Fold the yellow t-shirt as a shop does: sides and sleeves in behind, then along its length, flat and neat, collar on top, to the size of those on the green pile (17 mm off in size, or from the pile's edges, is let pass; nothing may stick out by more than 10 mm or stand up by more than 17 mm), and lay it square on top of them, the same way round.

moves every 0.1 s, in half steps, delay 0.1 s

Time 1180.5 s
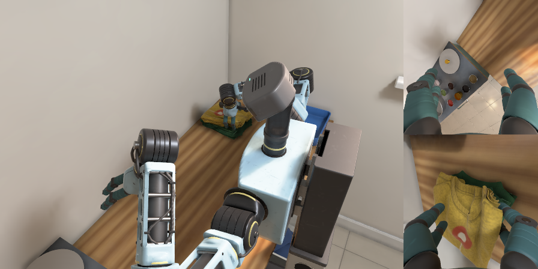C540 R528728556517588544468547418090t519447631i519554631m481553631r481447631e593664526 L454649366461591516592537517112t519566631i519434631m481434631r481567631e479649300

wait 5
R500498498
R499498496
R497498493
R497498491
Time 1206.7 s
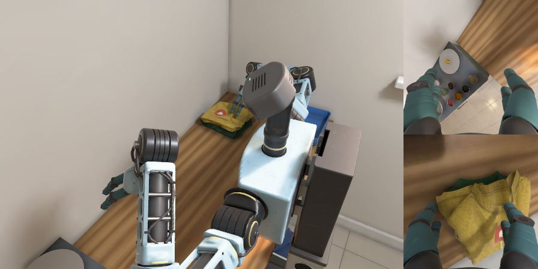C540 R541732574473593474434463434112t519434631i519565631m481566631r481434631e594663526 L454649367461591516592537517112t519566631i519434631m481434631r481567631e479649300

R499492494
R499492494
R499492496
R499492496
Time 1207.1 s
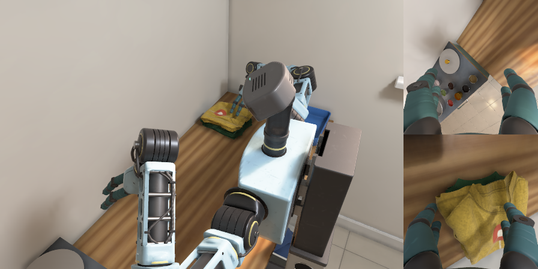C540 R540732574474593474434463434112t519434631i519565631m481566631r481434631e595662525 L454649367461591516592537517112t519566631i519434631m481434631r481567631e479649300

R501492496
R501492496
R499490494
R499490494
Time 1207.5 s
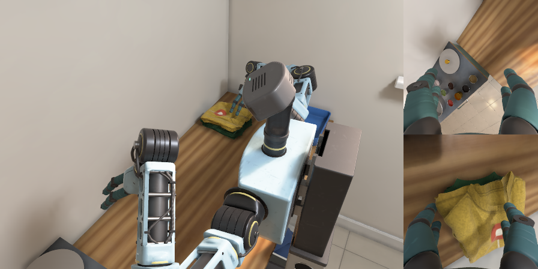C540 R540730573473593474434463434112t519434631i519565631m481566631r481434631e595661525 L454649367461591516592537517112t519566631i519434631m481434631r481567631e479649300

R499492494
R499492494
R499494494
R499494494
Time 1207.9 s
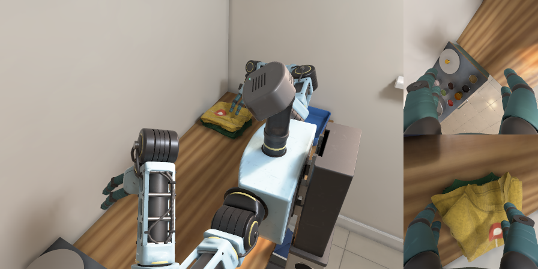C540 R540729573474593474434463434112t519434631i519565631m481566631r481434631e595661525 L454649366461591516592537517112t519566631i519434631m481434631r481567631e479649300

R497496493
R497496493
R497496491
hold
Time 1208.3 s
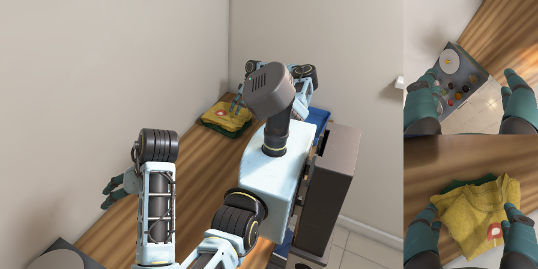C540 R539729572473593474434463434112t519434631i519565631m481566631r481434631e596660525 L454649367461591516592537517112t519566631i519434631m481434631r481567631e479649300

R499498492
R497498493
R497498493
R497498493
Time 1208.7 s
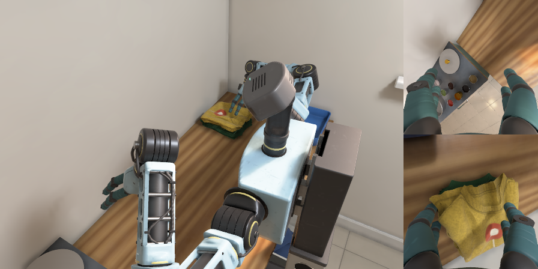C540 R539729571474593474434463434112t519434631i519565631m481566631r481434631e596660525 L454649366461591516592537517112t519566631i519434631m481434631r481567631e479649300

R497498493
R497498491
hold
R499498494
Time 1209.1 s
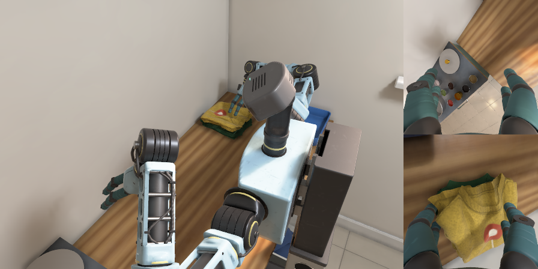C540 R538729570474593474434463434112t519434631i519565631m481566631r481434631e596660524 L454649367461591516592537517112t519566631i519434631m481434631r481567631e479649300

R497498493
R497498493
hold
hold
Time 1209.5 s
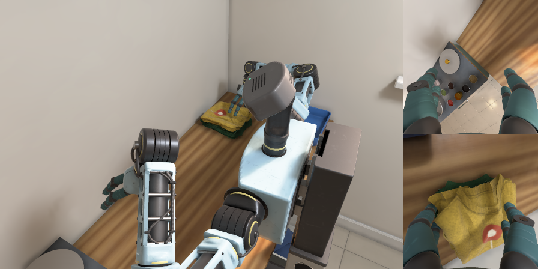C540 R537728569474593474434463434112t519434631i519565631m481566631r481434631e597659524 L454649367461591516592537517112t519566631i519434631m481434631r481567631e479649300

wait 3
R501498496
hold
R499498494
hold
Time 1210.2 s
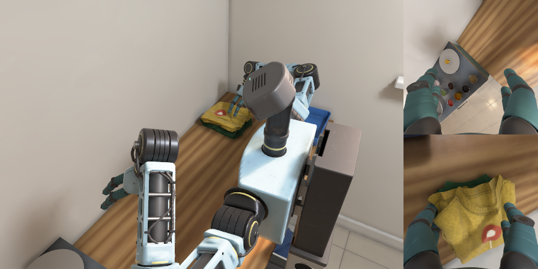C540 R537728569473593474434463434112t519434631i519565631m481566631r481434631e597659524 L454649367461591516592537517112t519566631i519434631m481434631r481567631e479649300

R499498494
R499498496
R499498496
R498498498500498500500
